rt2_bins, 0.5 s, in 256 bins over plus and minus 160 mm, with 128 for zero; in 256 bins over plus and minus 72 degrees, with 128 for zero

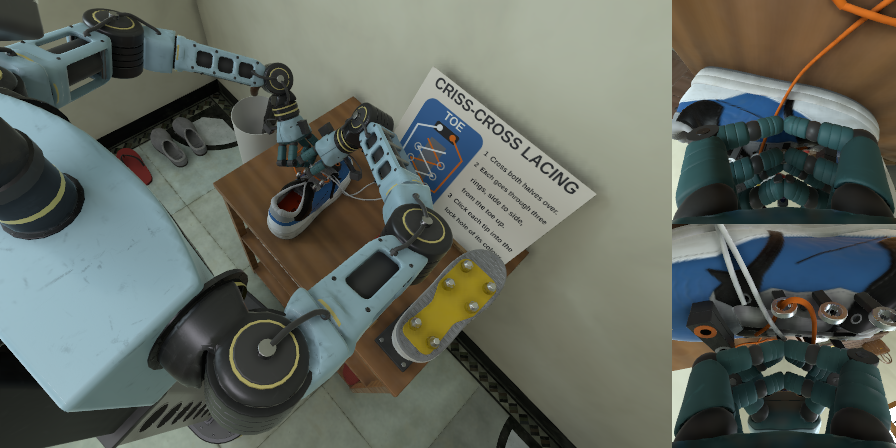R 481 44 90, -26 50 -83, -96 -1 29, 0, tips 19 -5 109, 19 6 109, -19 5 108, -19 -5 108. L 474 50 65, -23 -61 -76, 96 1 -29, 0, tips 19 6 108, 19 -7 108, -19 -8 109, -19 8 109. Base. Camera 87 -280 820, 38 21 -90, 63 -77 9

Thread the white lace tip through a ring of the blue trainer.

0 128 128 128 128 128 128 224 128 117 132 128 142 133 128 142 133 128 114 133 128 128 128 128 128 128 255 128 128 128 128 128 128 128 128 128 128 128 128 128 128 128
